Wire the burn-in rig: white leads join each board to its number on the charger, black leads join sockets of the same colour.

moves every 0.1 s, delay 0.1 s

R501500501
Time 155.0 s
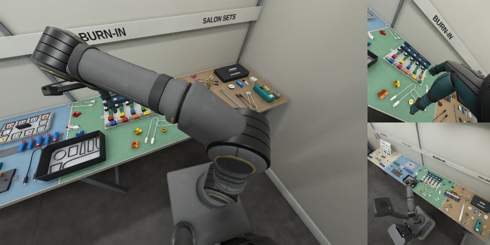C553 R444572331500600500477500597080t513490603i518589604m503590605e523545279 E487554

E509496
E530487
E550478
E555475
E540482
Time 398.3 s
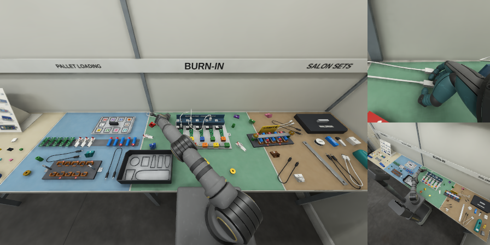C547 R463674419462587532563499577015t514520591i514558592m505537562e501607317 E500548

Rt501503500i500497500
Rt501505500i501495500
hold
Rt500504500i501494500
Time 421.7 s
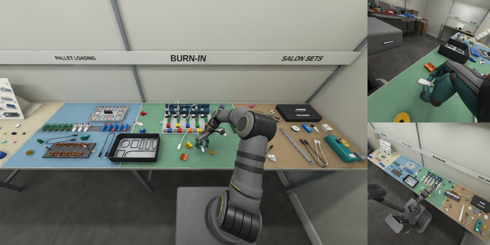C547 R528660348507589456401501487003t515526590i515548592m506537557e556571314 E500548

R493461529521502502500t500505498i501494497
R491472539521502501500m500500498
R489482545521502501500m500501498
R488490548522502502500i501494496
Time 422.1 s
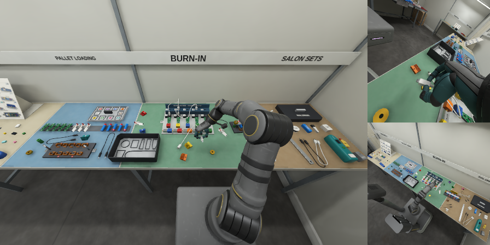C547 R525645358504598480401502490003t515526590i515548592m506537554e554561305 E500548

R488493549522503502500t501507496i502492495
R488495550522503502500t501509495i502491494
R488495550522503502500t501511495i502490494
R488496550522502502500t501512494i502488492
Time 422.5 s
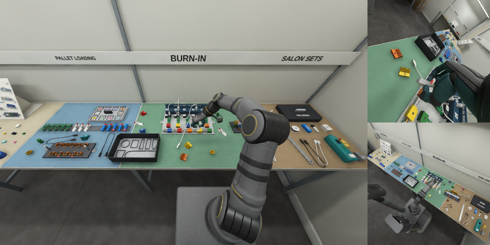C547 R521642376502600506400503494004t515527590i516548591m506538553e553563307 E500548

R488496550522502502500t501513493i502487491
R488497550522502501500
R488497550523503501500t502515493i503485491
R488500550523503502500
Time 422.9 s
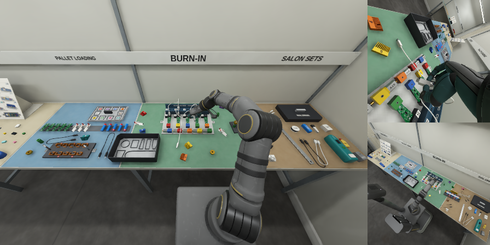C547 R516641394501595532400502497003t515527590i517548591m506538553e553567311 E500548

R488504550522503502500
R488513550517502501500
R488521550512501501500
R490531544
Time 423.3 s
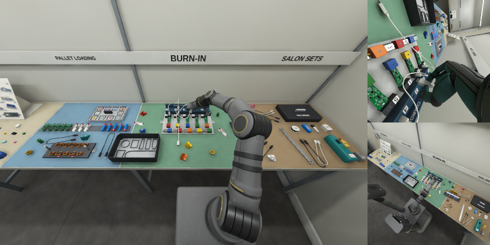C547 R512641413501584555400501500004t515526590i515548592m506538553e553575318 E500548

R492536536
R495535523
R497530513
R499522505
